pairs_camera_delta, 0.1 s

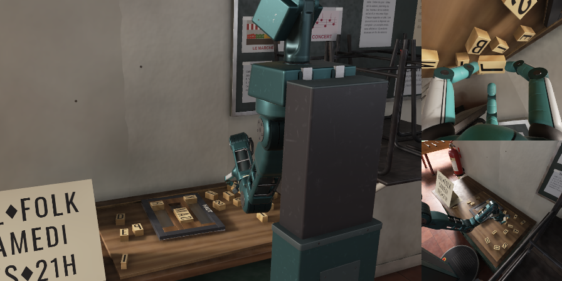R 118 168 1808, -10 46 88, -55 -76 34, 51, tips 0 -35 152, 31 18 152, -27 15 151. Base. Camera 765, 1 -96 -28

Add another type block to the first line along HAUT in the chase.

position x=-32 y=-4 z=+12 rotation rx=+1.3 ry=+14.2 rz=+17.7 grip=-15 thumb thumb_x=+0 thumb_y=+3 thumb_z=-1 index index_x=-5 index_y=-3 index_z=-1 middle middle_x=+1 middle_y=+0 middle_z=+0 | base forward=+0 left=+0 turn_left=+0.0
